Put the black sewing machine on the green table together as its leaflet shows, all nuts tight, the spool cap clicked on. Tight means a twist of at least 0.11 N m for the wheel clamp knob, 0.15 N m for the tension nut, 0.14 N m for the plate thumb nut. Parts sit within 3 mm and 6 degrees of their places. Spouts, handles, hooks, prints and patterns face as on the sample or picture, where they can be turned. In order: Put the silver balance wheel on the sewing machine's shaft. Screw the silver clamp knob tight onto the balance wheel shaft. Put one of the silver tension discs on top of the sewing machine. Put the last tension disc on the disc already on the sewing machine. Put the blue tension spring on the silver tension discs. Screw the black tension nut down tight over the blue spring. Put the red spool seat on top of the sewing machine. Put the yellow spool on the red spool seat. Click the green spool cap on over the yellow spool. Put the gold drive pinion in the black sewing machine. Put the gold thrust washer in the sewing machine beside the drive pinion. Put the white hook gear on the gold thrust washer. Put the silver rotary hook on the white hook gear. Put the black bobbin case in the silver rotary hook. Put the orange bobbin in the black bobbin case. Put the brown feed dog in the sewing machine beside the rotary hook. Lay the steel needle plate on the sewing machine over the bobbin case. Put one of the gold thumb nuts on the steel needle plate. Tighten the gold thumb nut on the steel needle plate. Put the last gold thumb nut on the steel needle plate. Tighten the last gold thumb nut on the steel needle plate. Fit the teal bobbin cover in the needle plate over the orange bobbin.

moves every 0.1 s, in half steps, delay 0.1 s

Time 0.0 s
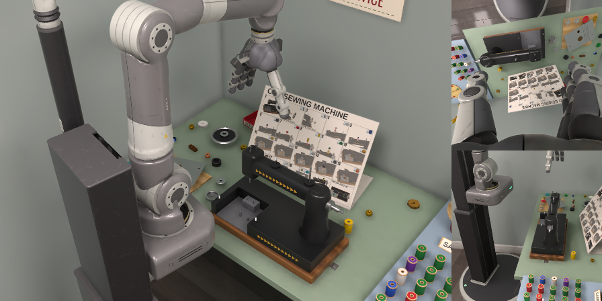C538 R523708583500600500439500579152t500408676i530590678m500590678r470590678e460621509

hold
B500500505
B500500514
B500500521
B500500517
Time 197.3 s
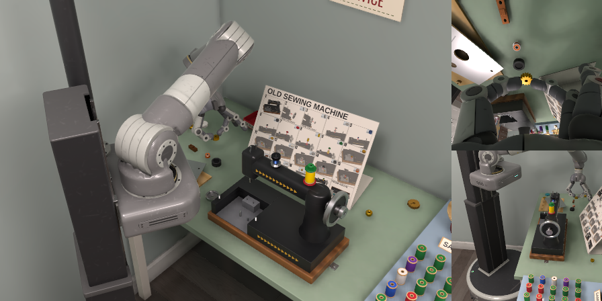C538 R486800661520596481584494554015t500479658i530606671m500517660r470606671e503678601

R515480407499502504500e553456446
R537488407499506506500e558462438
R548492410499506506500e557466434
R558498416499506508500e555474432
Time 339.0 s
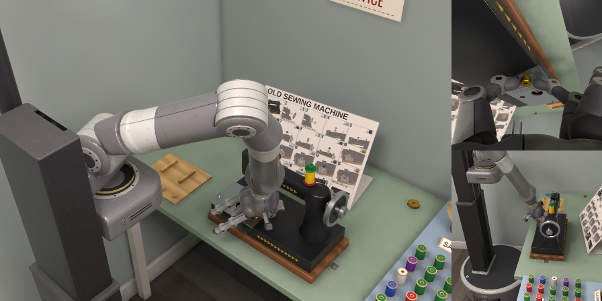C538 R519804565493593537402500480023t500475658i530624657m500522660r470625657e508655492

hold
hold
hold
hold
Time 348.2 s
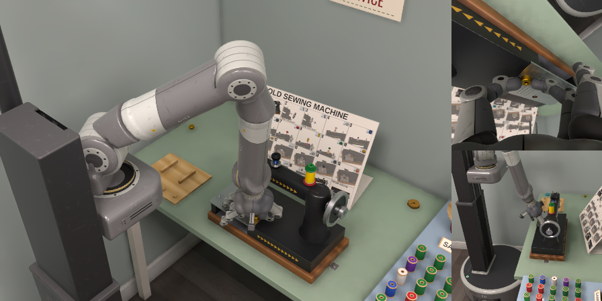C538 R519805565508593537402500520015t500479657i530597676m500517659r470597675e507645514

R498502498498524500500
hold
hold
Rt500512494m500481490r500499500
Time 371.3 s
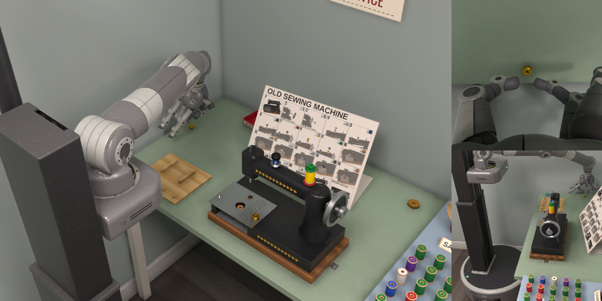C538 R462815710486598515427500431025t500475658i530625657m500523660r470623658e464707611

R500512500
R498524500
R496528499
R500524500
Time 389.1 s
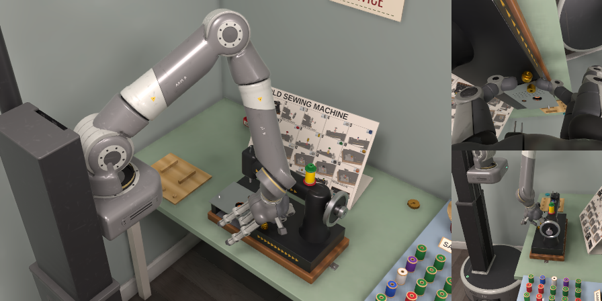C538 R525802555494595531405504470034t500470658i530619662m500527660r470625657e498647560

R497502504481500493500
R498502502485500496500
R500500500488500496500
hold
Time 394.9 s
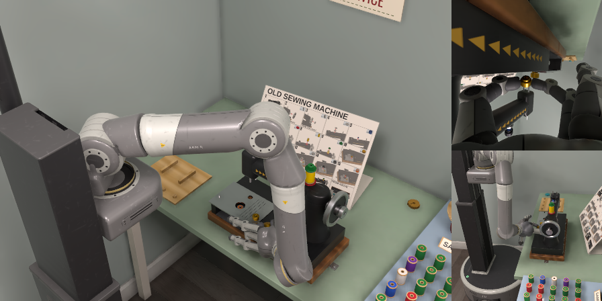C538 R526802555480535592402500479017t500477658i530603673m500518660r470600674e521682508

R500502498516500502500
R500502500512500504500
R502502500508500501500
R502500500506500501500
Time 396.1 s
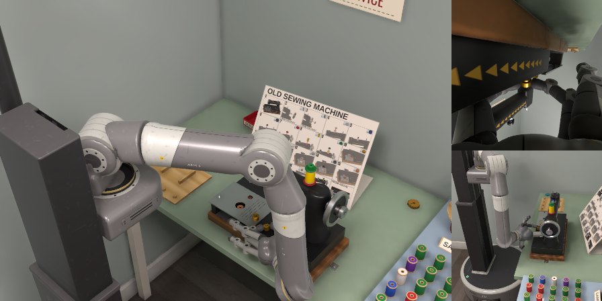C538 R526804555479520596402500478017t500477658i530603673m500518660r470600674e521694499

R500502500
R500502500
hold
hold
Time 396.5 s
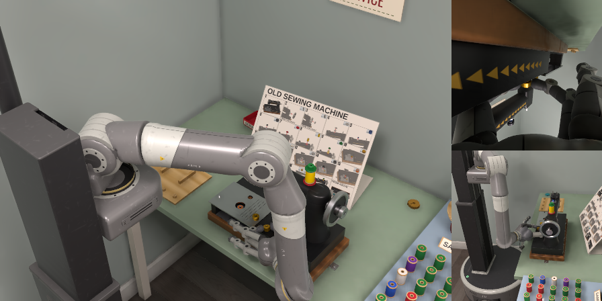C538 R526805554479521596402500478017t500477658i530603673m500518660r470600674e521694499

Rt500502499m500496499
Rt500501500m500499500
Rt500499500m500501500
Rt500498500m500502500
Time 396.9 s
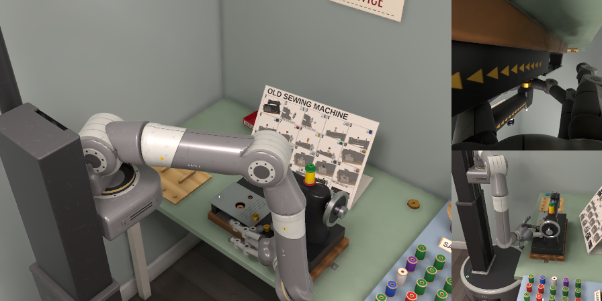C538 R526805554479521596402500478018t500477658i530603673m500518660r470600674e521694499

Rt500496500m500503500
Rt500495500m500504500
Rt500497500i500503498m500505500r500503498
Rt500499500i500512492r500513492
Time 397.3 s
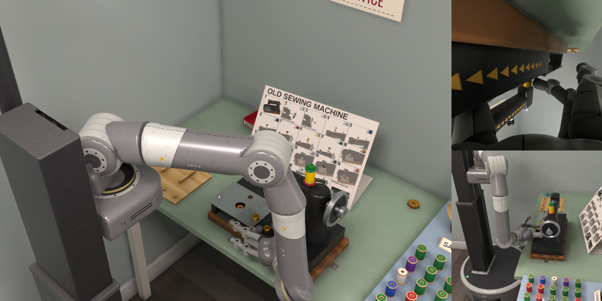C538 R526805555479521596402500478026t500473658i530603673m500522660r470600674e521694499

Ri500514491r500516490
Ri500514490r500517488
Rt500501500i500510492r500512491
Ri500507494r500508494
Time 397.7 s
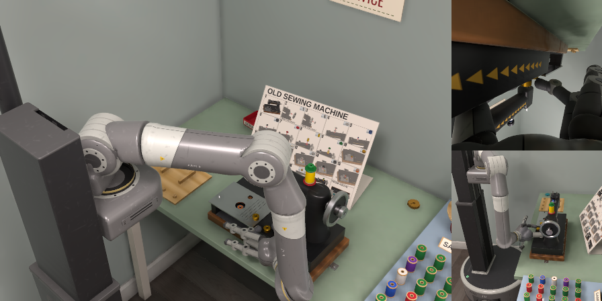C538 R526805555479521596402500478029t500472658i530619662m500525661r470618662e521694499

Ri500504496
Rr500501499
Ri500503497r500502498
R500496500m500499499r500502498
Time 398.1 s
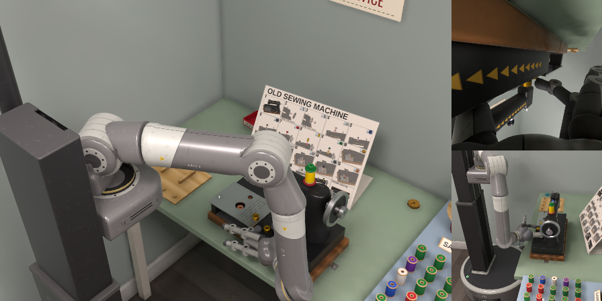C538 R526805555479521596402500478028t500473658i530621661m500525661r470623659e521694499

R500484500498500500500t500502499i500503497m500496498r500501499
R500472500494502499500t500502500i500504496m500498500r500502498
R500476500486506496500t500502499i500503497m500496499r500501499
R498488500479508495500t500505498i500499500m500493497r500498502
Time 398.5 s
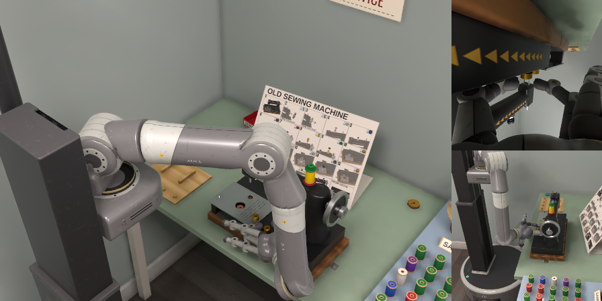C538 R526801554480524595402500480025t500474657i530620661m500522660r470622660e521690500

R498492502472510496500t500500501i500503497m500501501r500504496
R498492500468510497500t500499501i500503497
R498494500466510497500i500504496m500504502r500505496
R498494500466512497500r500505496
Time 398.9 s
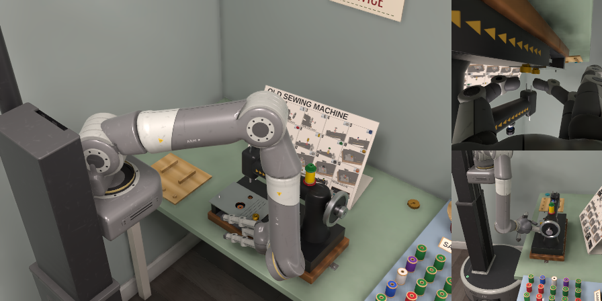C538 R526799554489545589401500488023t500475658i530617664m500522660r470621660e520675509

R498492500466512497500i500505496r500503497
R500492500466510499500
R500492500468510499500i500506495
R500494502468512499500i500505496r500503497
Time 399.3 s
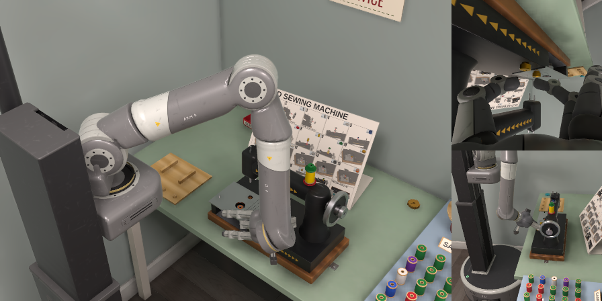C538 R526798554497566575400500497024t500475658i530620661m500522660r470622659e515659523

R498494500465512501500i500504496
R498494502465512501500
R500494502467510503500
R500494500467510503500
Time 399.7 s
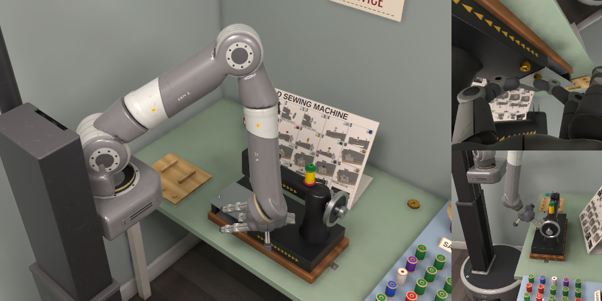C538 R526797553504583556400500506024t500475658i530624658m500522660r470622659e507647537

R500494502469512503500
R500494502471512504500
R500496502473508504500
R502498502475508504500
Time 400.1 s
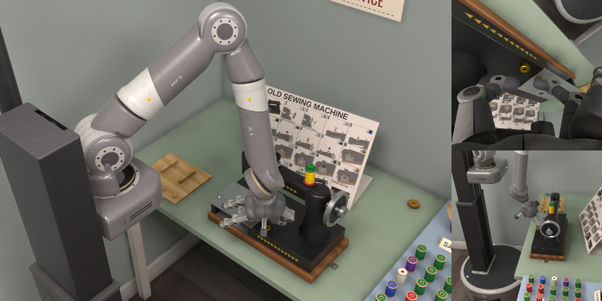C538 R526796553505593536401500515024t500475658i530624657m500522660r470622659e498640550

R502498502481506503500
R500498502486504502500
R500498500488504502500
R502498500492502501500
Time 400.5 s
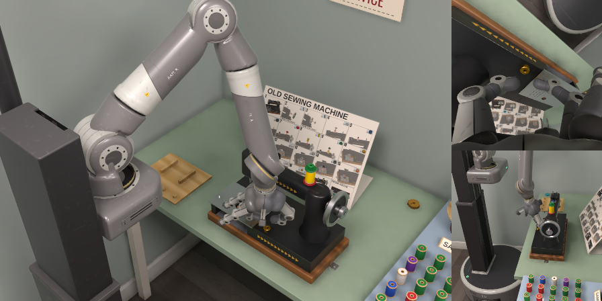C538 R526796553504597523402500519024t500475658i530624657m500522660r470622659e492638558

hold
R500500500
hold
hold
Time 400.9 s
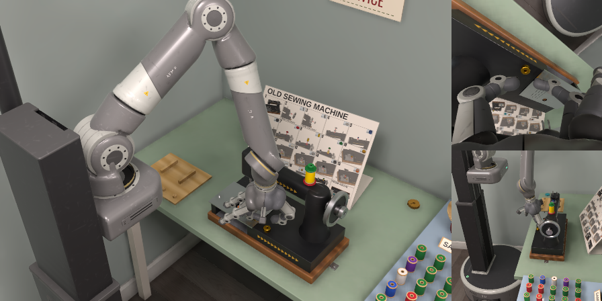C538 R526796553504598521402500520024t500475658i530624657m500522660r470622659e491637560

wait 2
R502514498
R503526496
R502528498500502502500
R500526500
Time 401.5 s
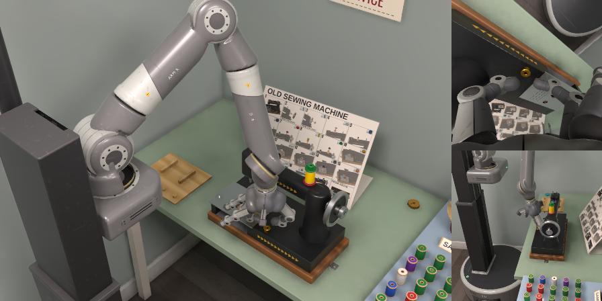C538 R527799553504598520402500520024t500475658i530624657m500522660r470622659e493640560

R500520500
R500514500
hold
hold
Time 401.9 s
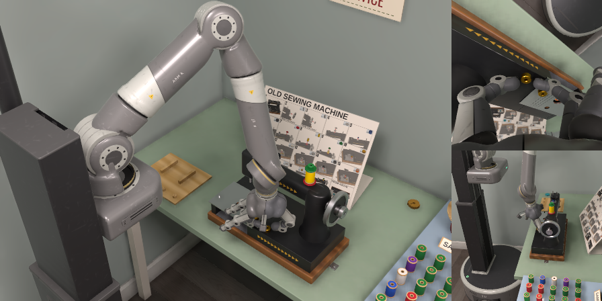C538 R527803553504598520402499520024t500475658i530624657m500522660r470622659e496644561

R500500500
hold
Rt500504500m500496500r500502498
Rt500505500m500495500
Rt500505500m500495500
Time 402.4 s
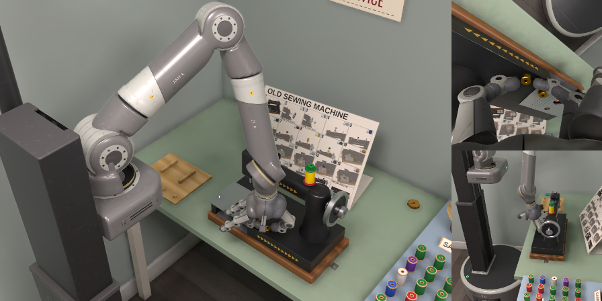C538 R527804553504598520402500520021t500476658i530624657m500521660r470622660e496644561

Rt500504500m500495500r500503497
Rt500503500m500495500
Rt500499499i500499501m500498498r500503497
Rt500500498i500494505m500496497r500499500
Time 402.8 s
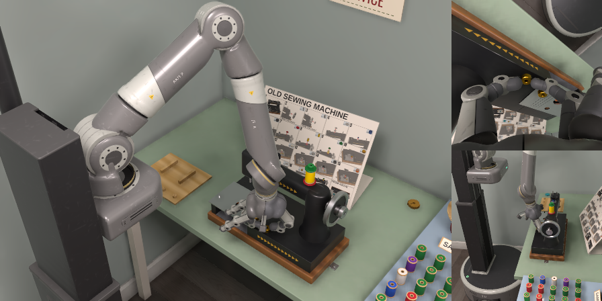C538 R527804553504598520402500520015t500479658i530624657m500517661r470621661e496644561

Ri500493506r500497502
Rt500503499i500492506m500496499r500497502
Ri500492506r500499500
Ri500492506r500502499
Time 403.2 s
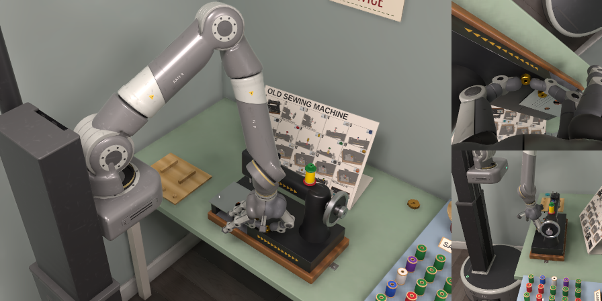C538 R527804553504598520402500520015t500478658i530616663m500516660r470612667e496644561

R500498500i500493505r500503498
R500490500i500493504
R500480500
R496468501
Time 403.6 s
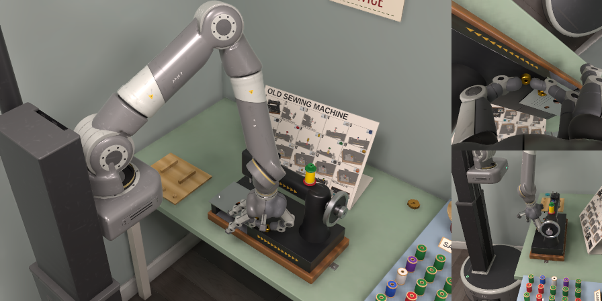C538 R527802553504598520402500520014t500479658i530607670m500516660r470613667e495643561

R491460509500504500500
R476462523500512500500
R458466536498520500500
R446478548498522500500
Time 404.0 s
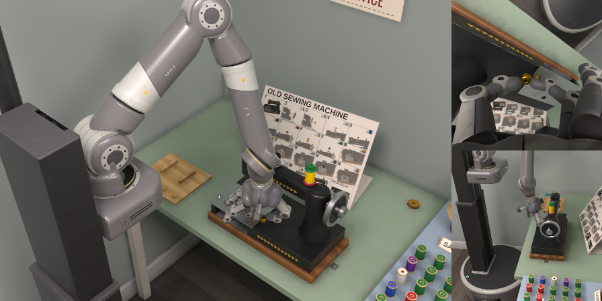C538 R523794556505598520404500527014t500479658i530606670m500516660r470614666e489636560

R440490557500524500500
R442502560500524500500e461488530
R442508560500522502500e461498540
R442510558500520502500e463502543
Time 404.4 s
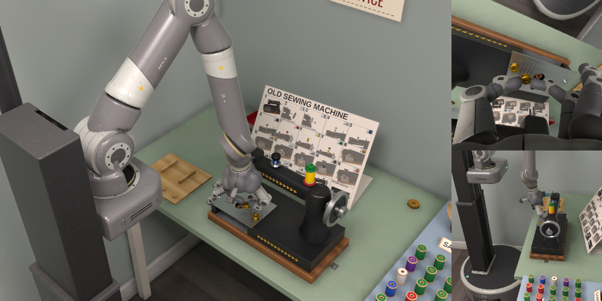C538 R510792568509598518410500544014t500479658i530606670m500516660r470614666e479630565

R447510552500520500500e463504543
R452510545500518500500
R459510544502514500500
R464508537502512500500
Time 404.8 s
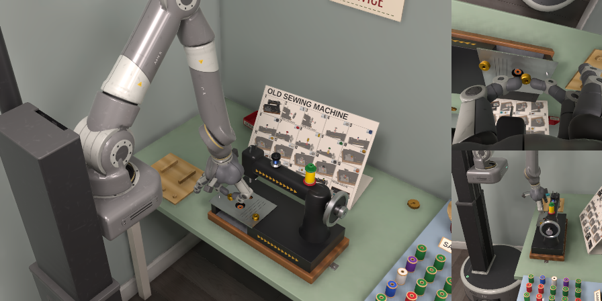C538 R499795580511598517418500557014t500479658i530606670m500516660r470614666e470631575

R467508531500512500500
R472510526500510500500
R479510521500508500500
R484508514500506500500
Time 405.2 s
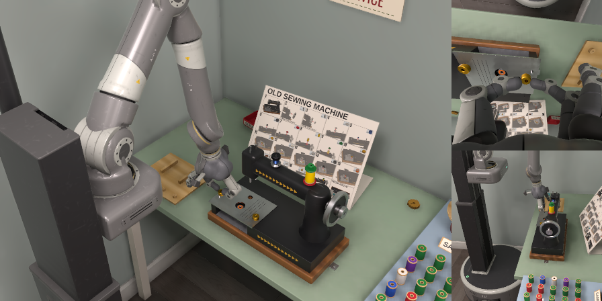C538 R492797587513598516423500564014t500479658i530606670m500516660r470614666e463633582

R489506508500504500500
R493502505
hold
hold
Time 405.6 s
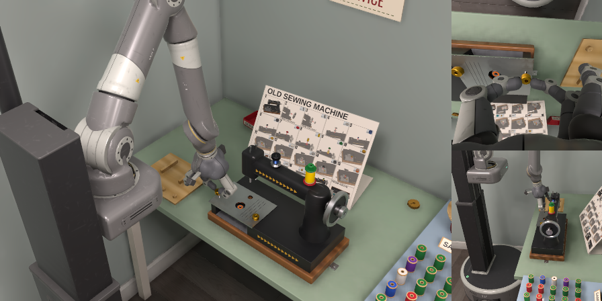C538 R490798589514598515425500566014t500479658i530606670m500516660r470614666e460634585

hold
hold
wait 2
R502502500
R502506500
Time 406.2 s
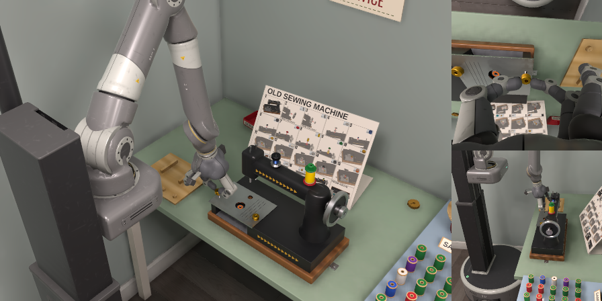C538 R490798589513598515425500566014t500479658i530606670m500516660r470614666e460634585

R502508502
R503508505
R505508507
R503508505
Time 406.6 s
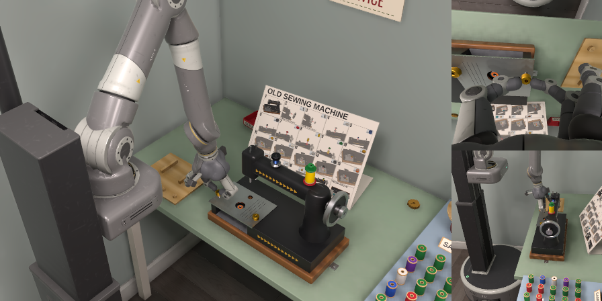C538 R491800589513598515425500566014t500479658i530606670m500516660r470614666e461635586

R500506500
R500506498
R500506498
hold
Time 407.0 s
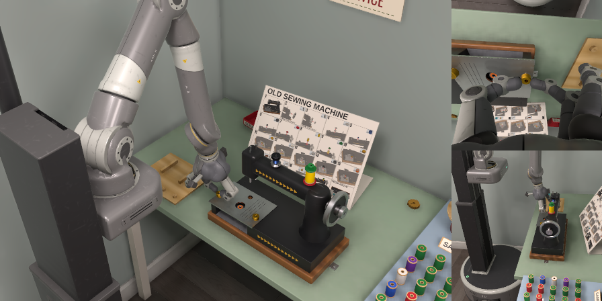C538 R491801589513598515425500566014t500479658i530606670m500516660r470614666e461637587

R500502500
hold
hold
R500500500
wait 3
Rt500502499m500497499
Rt500501500m500499500
Rt500499500m500501500
Rt500497500m500503500
Rt500496500m500504500
Ri500508495m500505500r500505496
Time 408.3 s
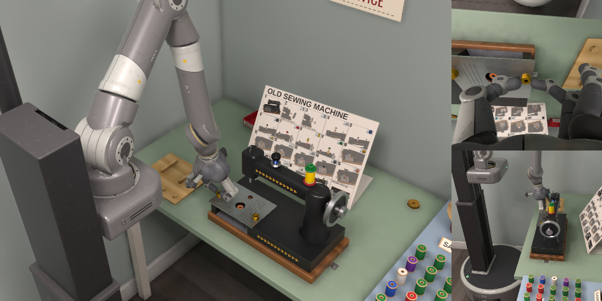C538 R491801589513598515425500566017t500477658i530606670m500518660r470614666e461637588

Ri500512492m500504500r500507494
Ri500512492r500506495
Ri500510493r500505496
Ri500508494r500508493
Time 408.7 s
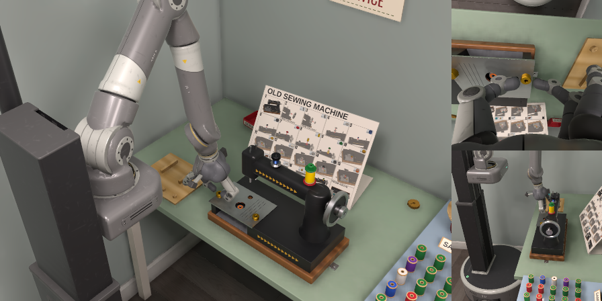C538 R491801589513598515425500566024t500475658i530618662m500522660r470618663e461637588

Rr500505496
Ri500502498r500504496
R500502500
R504512501i500501499
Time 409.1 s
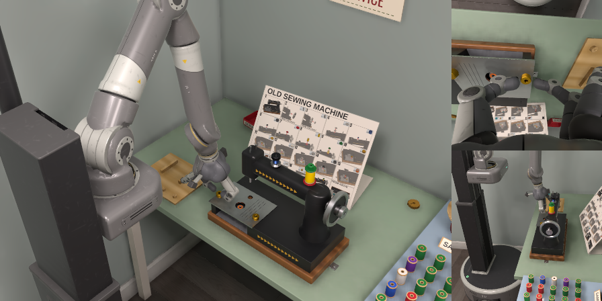C538 R491801589513598515425500566025t500475658i530623658m500523660r470623658e461637588

R507518507i500503497
R508512526
R503502533
R479500505
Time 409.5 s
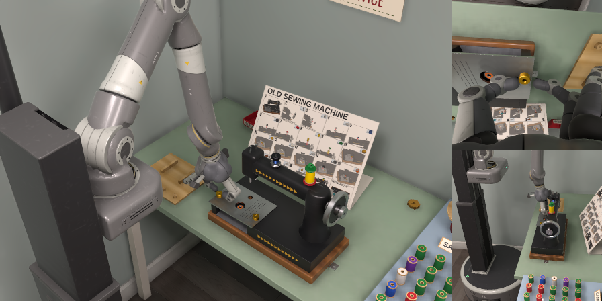C538 R492804593513598515425500566025t500474658i530623659m500523660r470624657e462640590

R464500472
R467502452t500504499
R489500456t500507497
R526500476500502498500t500505498
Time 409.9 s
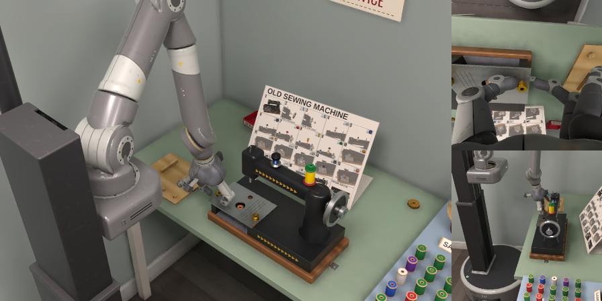C538 R487804587513598515425500566026t500473659i530622659m500523660r470625657e459641591

R544502501t500501500
R542500529
R533498548
R505502543m500492498
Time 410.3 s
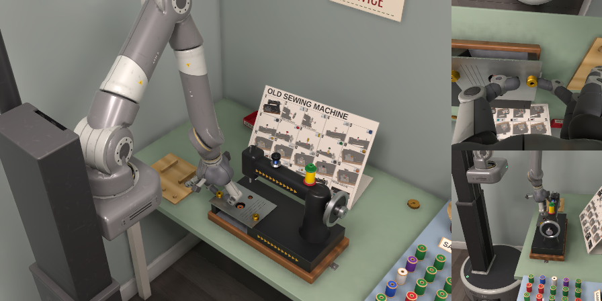C538 R495804590514598516425500566028t500476658i530622659m500527661r470625657e464641589

R474500524m500496499
R454498495m500499500
R456498471
R469502453t500503498
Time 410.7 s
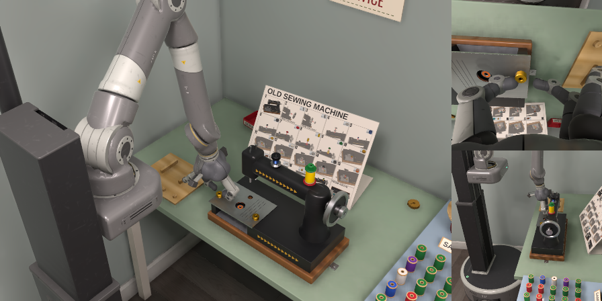C538 R491804592514598515425501567029t500470660i530622659m500522660r470625657e460640591

R491502456t500507497
R524500477
R546500501t500502500
R544500529
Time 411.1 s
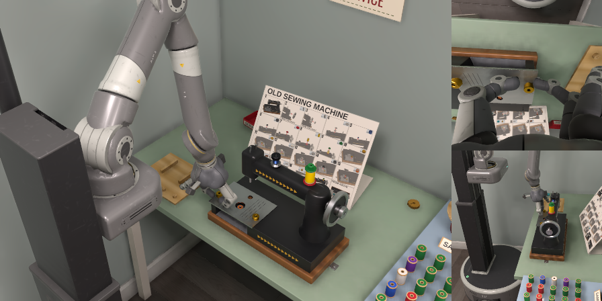C538 R491804586514598515425500566024t500475658i530622659m500523660r470625657e461641591

R533500548
R505502543t500500499m500492497
R476500527
R454498495m500499500
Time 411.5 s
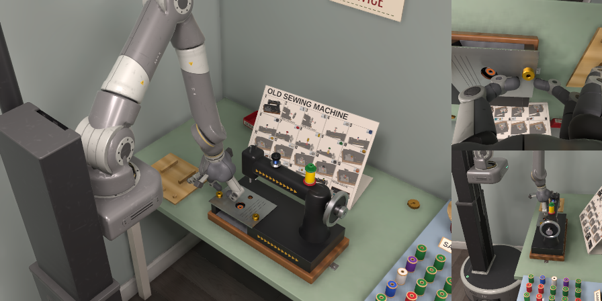C538 R495804594514598515425500566024t500476658i530622659m500522660r470625657e464641589

R454500469
R467502452t500503499
R490500458t500507498
R526500478500500500500
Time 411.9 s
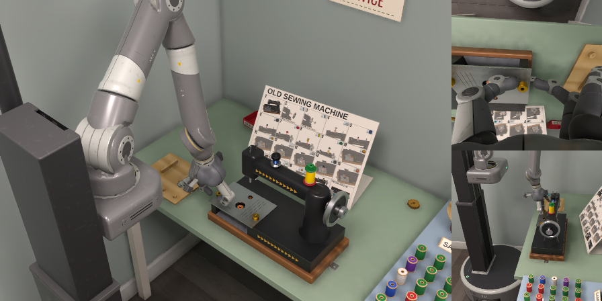C538 R487804587514598515425500566026t500473658i530622659m500522660r470625657e458641592

R546502501t500501500
R544500529
R533498548
R505502543
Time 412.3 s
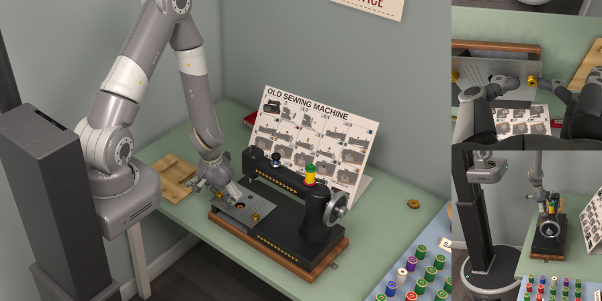C538 R495804590514598516425500566028t500475658i530622659m500527662r470625657e464641589

R476500525m500497499
R454498495
R456498471
R469502453t500503498e477508517
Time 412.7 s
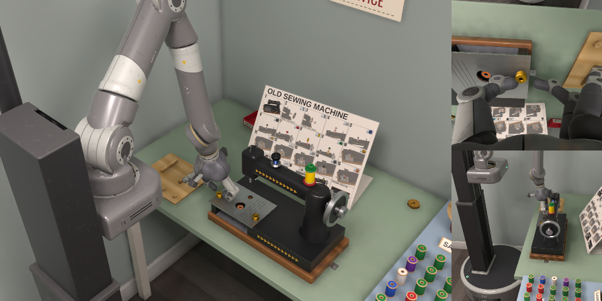C538 R491804592514598515425500566029t500470660i530622659m500522660r470625657e460640591

R490502458t500507497
R524500477
R546500501t500501500
R544500529
